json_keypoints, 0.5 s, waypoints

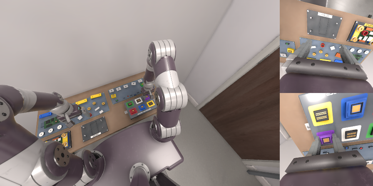R 360 -267 41, 0 0 -100, 0 100 0, 39. L 333 218 164, 0 0 -100, 0 100 0, 94. Base. Camera 6 -31 738, 49 -24 -84, -43 -90 0
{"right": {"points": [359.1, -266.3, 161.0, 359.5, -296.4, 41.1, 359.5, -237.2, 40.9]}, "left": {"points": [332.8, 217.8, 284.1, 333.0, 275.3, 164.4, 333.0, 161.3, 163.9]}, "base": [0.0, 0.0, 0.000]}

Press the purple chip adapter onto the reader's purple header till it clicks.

{"right": {"points": [359.1, -266.2, 162.9, 359.6, -301.7, 43.0, 359.7, -231.6, 42.8]}, "left": {"points": [332.2, 218.5, 284.3, 332.1, 275.8, 164.5, 332.1, 161.8, 164.2]}}
